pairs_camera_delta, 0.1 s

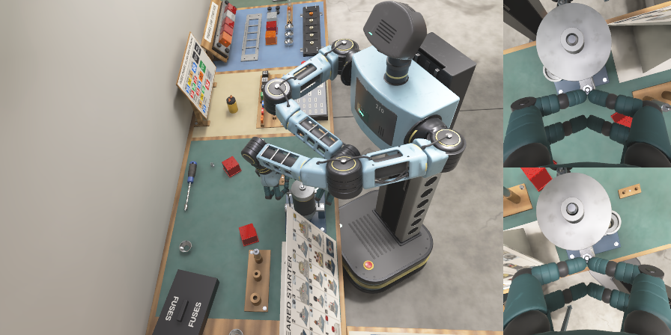R 242 86 1350, -14 50 86, 33 -79 51, 1, tips 19 -8 109, 19 8 109, -19 6 108, -19 -7 108. L 107 82 1380, 44 60 67, -34 80 -50, 1, tips 19 9 109, 19 -8 109, -19 -6 107, -19 7 107. Base. Camera 2124, -16 -58 -80

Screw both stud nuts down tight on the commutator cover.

R: position x=+1 y=-7 z=+6 rotation rx=-3.9 ry=-16.1 rz=-21.9 grip=+6 thumb thumb_x=+0 thumb_y=-3 thumb_z=+0 index index_x=+0 index_y=+3 index_z=+0 middle middle_x=+0 middle_y=+2 middle_z=+0 ring ring_x=+0 ring_y=-2 ring_z=+0 | L: position x=-2 y=+7 z=-6 rotation rx=-4.3 ry=-15.9 rz=-22.0 grip=+8 thumb thumb_x=+0 thumb_y=+4 thumb_z=+0 index index_x=+0 index_y=-4 index_z=+0 middle middle_x=+0 middle_y=-2 middle_z=+0 ring ring_x=+0 ring_y=+2 ring_z=+0 | base forward=+0 left=+0 turn_left=+0.0
